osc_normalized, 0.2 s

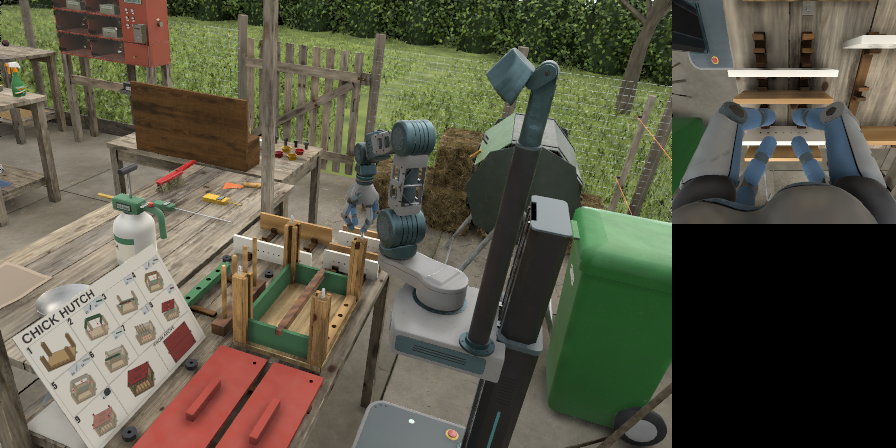R 388 -263 167, 0 0 -100, 71 -71 0, 38, tips 0 -29 157, 28 0 157, 0 28 157, -28 0 158. Base. Camera 4 1245 950, 26 -85 -45, -94 -33 8

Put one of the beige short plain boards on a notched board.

[-0.002, 0.049, -0.221, 0.000, 0.000, 0.000, 0.52, 0.000, 0.000, 0.000, 0.000, 0.000, 0.000, 0.000, 0.000, 0.000, 0.000, 0.000, 0.000, 0.000, 0.000, 0.000]
